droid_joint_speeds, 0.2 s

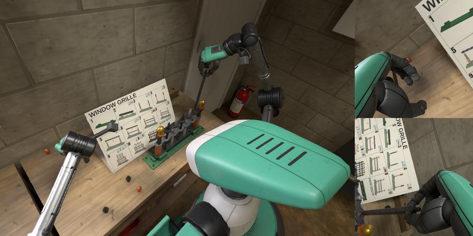R joints 133 66 -63 101 103 -102 -4, 443 -286 402, 16 -20 -97, 74 67 -2, 0, tips 15 35 124, 16 54 125, 7 44 66, -9 40 59, -20 38 56. L joints 136 69 -100 118 82 -77 51, 524 235 214, 1 -1 -100, -100 1 -1, 35, tips 15 -22 124, 24 -72 125, 6 -72 125, -10 -40 66, -22 -39 59. Torso joints 155. Base. Camera 98 322 815, 41 -57 -71, -71 -69 15

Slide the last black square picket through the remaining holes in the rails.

[-0.01, 0.06, 0.02, 0.09, 0.02, 0.00, 0.05, 1.00, 0.000, 0.000, 0.000, 0.000, 0.000, 0.000, 0.000, 0.000, 0.000, 0.000, 0.000, 0.000, 0.000, 0.000, 0.000, 0.00, 0.00, 0.00, 0.00, 0.00, 0.00, 0.00, 0.63, 0.000, 0.000, 0.000, 0.000, 0.000, 0.000, 0.000, 0.000, 0.000, 0.000, 0.000, 0.000, 0.000, 0.000, 0.000, 0.000, 0.000, 0.000, 0.00]
